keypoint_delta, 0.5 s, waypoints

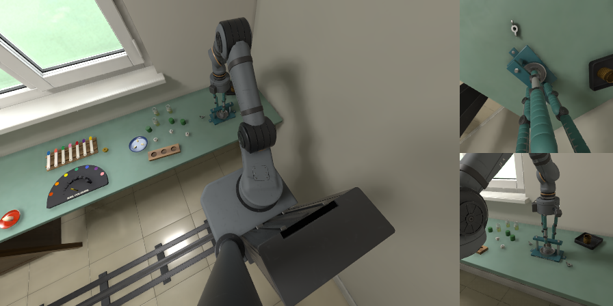R -50 707 660, 0 100 -1, -44 1 90, 36. Base. Camera 800, 0 90 44, 100 0 0

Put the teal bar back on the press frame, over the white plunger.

R500505499507500485492501514 B500500500
